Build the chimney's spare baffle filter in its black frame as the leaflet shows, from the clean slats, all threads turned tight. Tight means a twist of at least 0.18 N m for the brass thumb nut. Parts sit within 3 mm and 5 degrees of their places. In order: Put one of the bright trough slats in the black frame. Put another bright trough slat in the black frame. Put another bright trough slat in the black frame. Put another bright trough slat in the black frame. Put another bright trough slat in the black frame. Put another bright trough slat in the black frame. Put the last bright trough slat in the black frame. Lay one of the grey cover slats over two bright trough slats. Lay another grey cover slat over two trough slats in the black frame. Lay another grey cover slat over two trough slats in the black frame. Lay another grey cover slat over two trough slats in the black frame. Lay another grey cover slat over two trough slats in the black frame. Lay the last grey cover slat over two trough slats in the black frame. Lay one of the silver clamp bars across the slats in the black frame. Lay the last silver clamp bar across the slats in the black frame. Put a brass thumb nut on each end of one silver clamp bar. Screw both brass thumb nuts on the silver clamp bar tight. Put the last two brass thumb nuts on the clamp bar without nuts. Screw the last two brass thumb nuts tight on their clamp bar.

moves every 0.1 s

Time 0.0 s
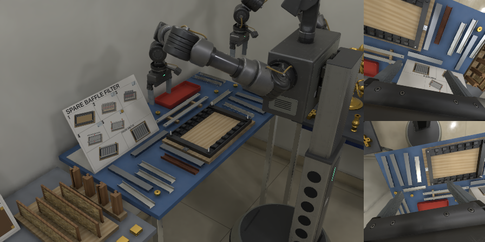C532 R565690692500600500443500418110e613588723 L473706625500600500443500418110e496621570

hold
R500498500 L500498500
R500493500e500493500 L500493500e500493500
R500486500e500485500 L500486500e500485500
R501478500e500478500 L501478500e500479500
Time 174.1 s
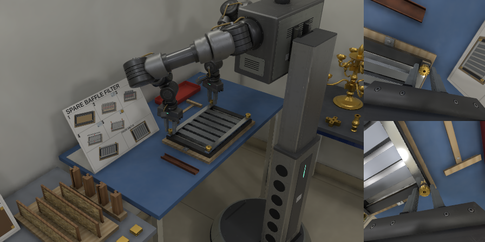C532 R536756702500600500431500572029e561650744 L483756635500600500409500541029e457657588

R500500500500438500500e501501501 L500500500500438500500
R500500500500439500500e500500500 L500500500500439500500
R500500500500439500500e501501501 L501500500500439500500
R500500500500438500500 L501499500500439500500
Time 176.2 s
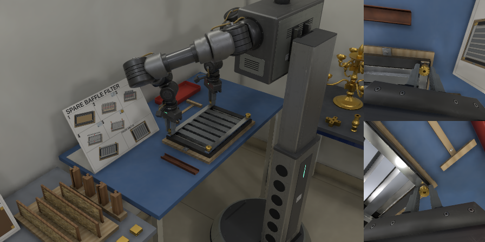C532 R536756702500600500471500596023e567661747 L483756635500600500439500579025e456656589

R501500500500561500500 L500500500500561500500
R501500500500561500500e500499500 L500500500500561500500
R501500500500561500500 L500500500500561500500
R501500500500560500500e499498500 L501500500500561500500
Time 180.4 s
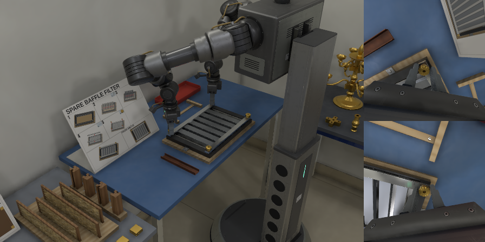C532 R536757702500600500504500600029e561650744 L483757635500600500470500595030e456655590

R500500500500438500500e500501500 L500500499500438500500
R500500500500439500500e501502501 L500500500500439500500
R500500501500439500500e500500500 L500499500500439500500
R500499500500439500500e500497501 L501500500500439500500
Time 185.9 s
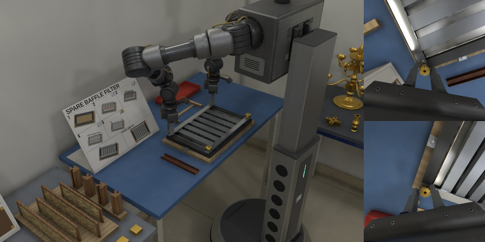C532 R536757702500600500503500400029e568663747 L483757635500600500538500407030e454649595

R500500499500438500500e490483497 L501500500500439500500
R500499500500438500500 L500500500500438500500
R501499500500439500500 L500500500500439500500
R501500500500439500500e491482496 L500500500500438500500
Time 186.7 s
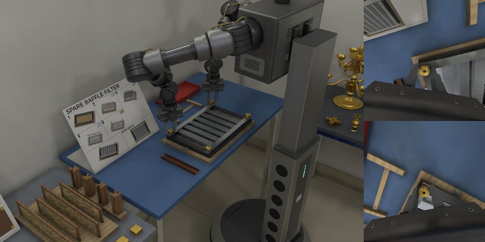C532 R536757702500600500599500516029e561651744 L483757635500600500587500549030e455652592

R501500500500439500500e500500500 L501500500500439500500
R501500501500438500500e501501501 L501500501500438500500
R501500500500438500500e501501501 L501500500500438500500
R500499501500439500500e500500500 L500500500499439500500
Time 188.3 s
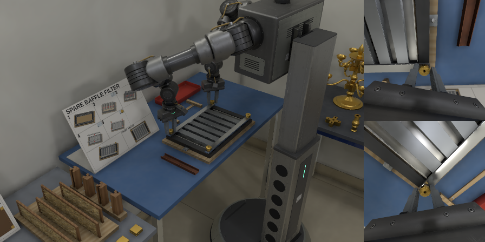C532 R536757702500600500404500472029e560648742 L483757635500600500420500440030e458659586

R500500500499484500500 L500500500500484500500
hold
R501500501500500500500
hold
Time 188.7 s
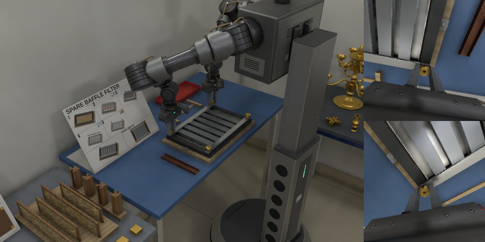C532 R536757702500600500413500450024e559647742 L483757635500600500436500423024e458660587

hold
hold
R501500501500524500500 L500499500500524500500
R501500501500548500500 L500499500500547500500
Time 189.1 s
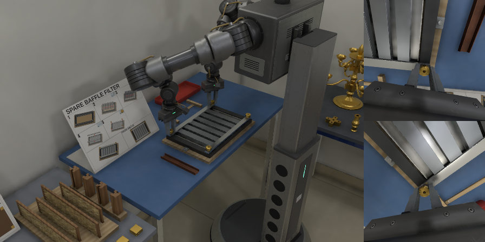C532 R536757702500600500405500468024e559647742 L483757635500600500422500437024e458659587

R501500501500561500500 L500499500500561500500e498495503
R501500501500561500500 L500499500500561500500
R501500501500562500500 L500499500500562500500
R501500501500562500500 L500499500500562500500
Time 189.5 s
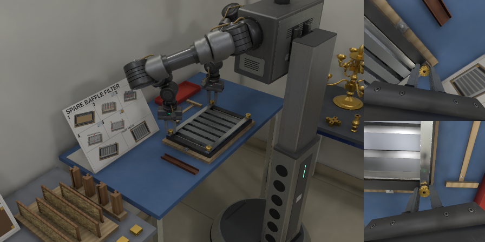C532 R536757702500600500413500550024e563655745 L483757635500600500401500516024e457658587

R501500501500562500500 L500499500500562500500e498494504
R501500501500561500500 L500499500500561500500
R501500501500561500500 L500499500500561500500
R501500501500561500500e506511502 L500499500500561500500
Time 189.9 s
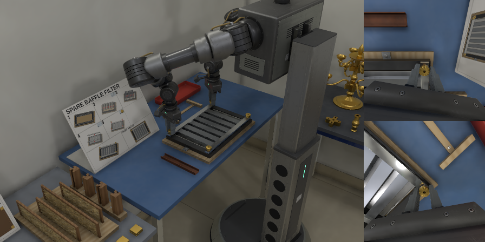C532 R536757702500600500469500595024e567661747 L483757635500600500438500578024e456656589

R501500501500562500500e502504501 L500499500500561500500e498494505
R501500501500562500500e501502500 L501499500500561500500
R501500501500562500500e500500500 L501499500500562500500
R501500501500561500500e501501500 L501499500500562500500
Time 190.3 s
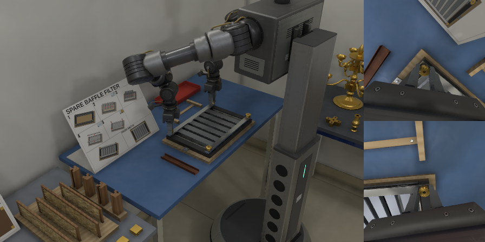C532 R536757702500600500559500580024e568663747 L483757635500600500527500596023e456654591

R501500501500561500500e500500500 L501499500500562500500
R501500501500562500500e499498500 L501499500500562500500
R501500501500562500500e500499501 L501499500500561500500
R501500501500561500500e500500500 L501499500500561500500
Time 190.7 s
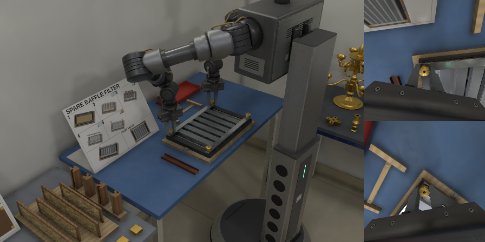C532 R536757702500600500600500509024e568662747 L483757635500600500590500544023e455653592

R501500501500562500500e501502500 L501499500500562500500
R501500501500562500500e500500500 L500499500500562500500
R501500501500561500500e501502500 L500499499500561500500
R501500501500561500500e499498500 L500499499500561500500
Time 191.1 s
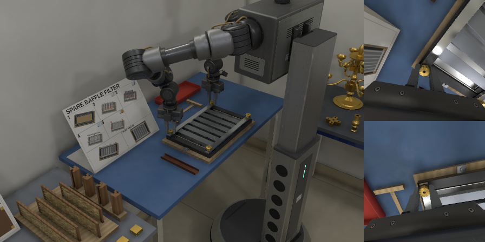C532 R536757702500600500573500431024e568663747 L483757635500600500592500461023e455651594

R501500501500562500500e500500500 L500499499500562500500
R501500501500561500500e499498500 L500499499500561500500
R501500501500562500500e501502500 L500499500500562500500
R501500501500558500510 L500499500500558500510
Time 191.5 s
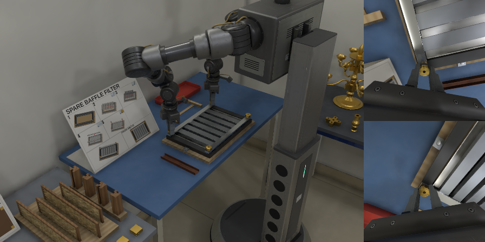C532 R536757702500600500497500400024e568663747 L483757635500600500532500405023e454649595

R501500501500539500506 L500499500500539500506
hold
L500500500
L500500500
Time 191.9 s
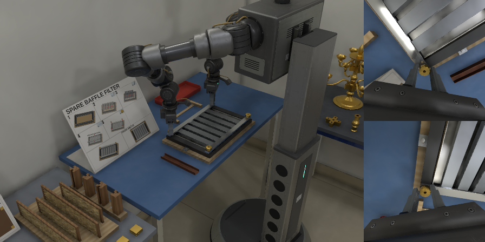C532 R536757702500600500474500404030e569665747 L483757635500600500509500400029e454648596

hold
hold
hold
hold
R500500500500477500500 L500500500500477500500
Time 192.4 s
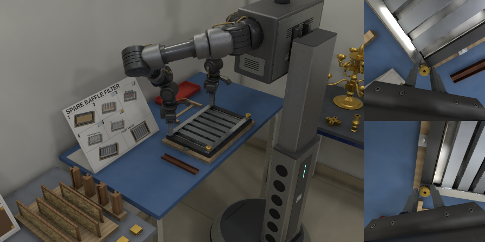C532 R536757702500600500474500403030e569665747 L483757635500600500509500400029e454648596

R500500500500453500500e493487499 L500500500500453500500
R500500500500440500500 L500500500500440500500
R500499499500438500500 L500500500500438500500e501504498
R501499500500438500500 L501500500500438500500
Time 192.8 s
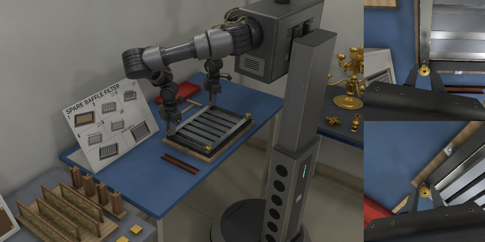C532 R536757702500600500543500410030e566660747 L483757635500600500572500431029e454650594

R501499500500438500500e490481496 L501499500500438500500
R501500500500439500500 L501499500500439500500
R500500500500439500500 L500500499500439500500
R500500500500439500500 L500501499500439500500
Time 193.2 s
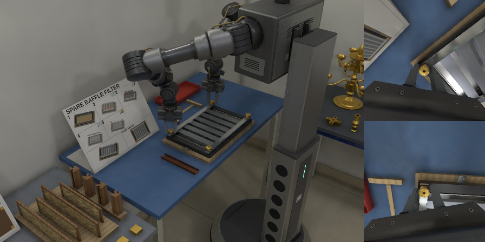C532 R536757702500600500596500473030e563653745 L483757635500600500600500508029e455652592

R500499500500438500500e494489495 L500500500500438500500e500503497
R500500500500438500500e497495498 L500500501500438500500
R501500500500439500500e499499499 L500499501500439500500
R501500501500439500500e501501501 L500500500500438500500
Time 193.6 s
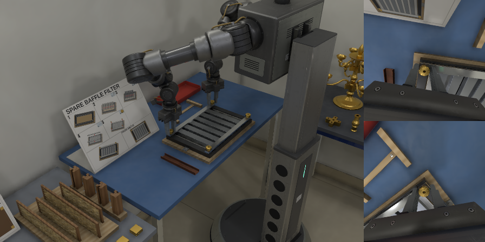C532 R536757702500600500584500554030e561650744 L483757635500600500560500580029e455654591

R500500500500438500500e499499499 L501500500500438500500
R500500500500438500500e500501500 L501500500500438500500
R500500500500438500500e499499499 L500499500500438500500
R500499500500438500500e500500500 L500500500500438500500
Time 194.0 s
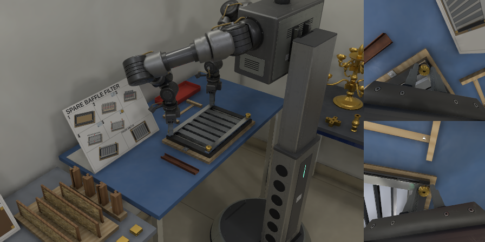C532 R536757702501600500515500599030e561650744 L483757635500600500480500598029e456655589

R500500500500438500500e500500500 L500500500499439500500
R500500500500439501500e500499500 L500500500499439500500
R500500500500439500500e501500501 L500500500500439500500
R500499500500439500500e501501501 L500500500500438500500
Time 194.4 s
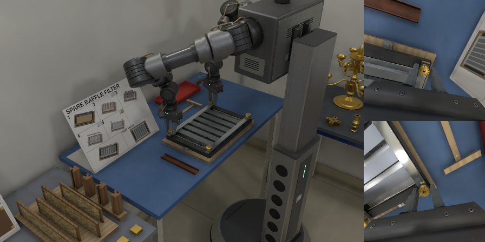C532 R536757702500600500444500583030e561650744 L483757635500600500419500558029e457657588

R501500500500439500500e501501501 L500500500500439500500
R500500500500439500500e501501501 L500500500500439500500
R500500500500438500500 L501500500500439500500
R500500500500438500500e499500499 L501500500500438500500
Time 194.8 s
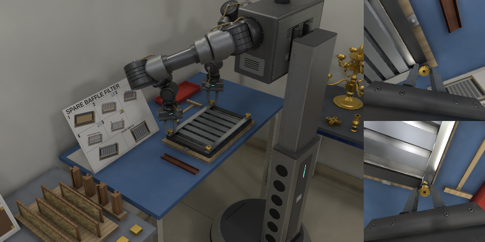C532 R536757702500600500400500503030e561650743 L483757635500600500405500468029e457659587

R500500500500443500470 L501499500500443500471
R501500500500462500500 L500500500500462500500
L500499501500484500500
R502500500500497499500
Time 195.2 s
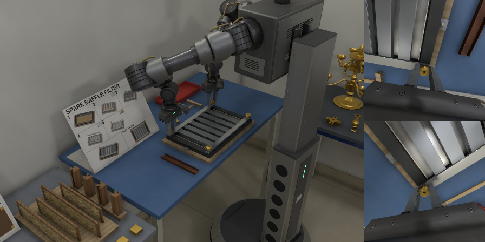C532 R536757702499600500413500450024e560649743 L483757635500600500436500423025e458660586

hold
hold
R501500500500523500500 L499499501500524500500
R501500500500546500500 L499500501500547500500e498495503
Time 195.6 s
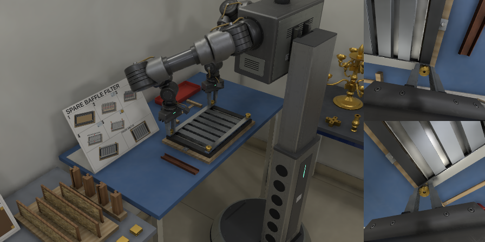C532 R536757702500600500409500458024e560649743 L483757635500600500429500429025e458660586

R501500500500560500500 L500500501500561500500
R501500500499561500500 L500500501500562500500
R501500500499561500500 L500500501500562500500e497495503
R501500500500561500500 L500500501500563500500
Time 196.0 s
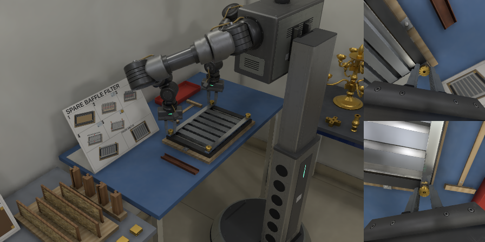C532 R536757702500600500407500537024e564656746 L483757635500600500400500503025e457658588

R501500501500561500500 L500500501500563500500
R501500501500560500500 L500500501500563500500
R501500501500560500500 L501500501500562500500e497494504
R501500501500560500500e504507501 L501500501500561500500
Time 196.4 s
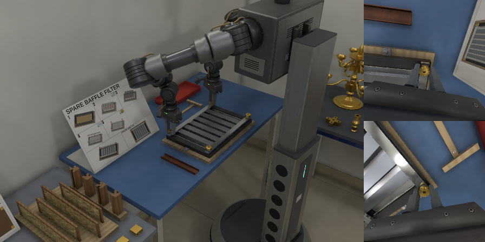C532 R536757702500600500464500593024e568663747 L483757635500600500437500578025e456657589

R501500501500560500500e502502501 L501500501500561500500
R501500501500560500500e500498501 L501500500500562500500
R501500501500560500500e499497501 L501500500500562500500
R501500501500560500500e500498501 L501500500500561500500
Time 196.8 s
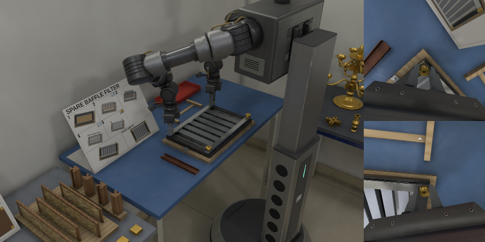C532 R536757702500600500544500590024e568663747 L483757635500600500516500599025e456654590

R501500501500560500500e500499501 L501500500500561500500
R501500501500561500500e501501501 L501500500500562500500
R501500501500560500500e500499501 L501500500500562500500
R501500501500560500500e501501501 L501500500499562500500
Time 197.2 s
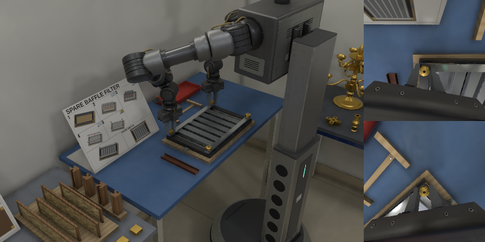C532 R536757702500600500596500529024e568663747 L483757635500600500584500554025e455653592

R501500501500560500500e501500501 L501500499499562500500
R501500501500560500500e501501501 L500499499500561500500
R501500501500560500500e500499500 L500499499500562500500
R501500501500556500500e500500500 L500499499500557500500
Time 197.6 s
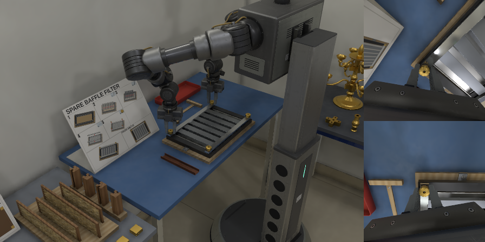C532 R536757702500600500586500450024e568663747 L483757635500600500596500472025e455651593

R501500501500537500500 L500499499500538500500
R501500501500517500500
hold
hold
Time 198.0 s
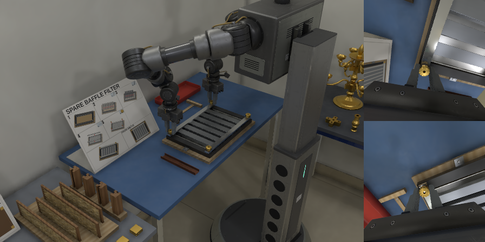C532 R536757702500600500566500425024e568663747 L483757635500600500582500442025e454650594

L500499499500514500500
L500499499500525500500
L500499499500522500500
hold
